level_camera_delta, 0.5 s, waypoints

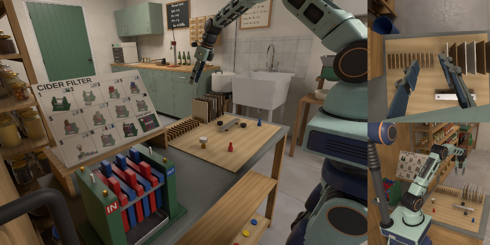R 54 199 1114, -33 92 19, 50 0 87, 48. Base. Camera 486, -2 38 93, 100 4 0

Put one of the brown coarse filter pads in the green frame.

R531541589502524505500
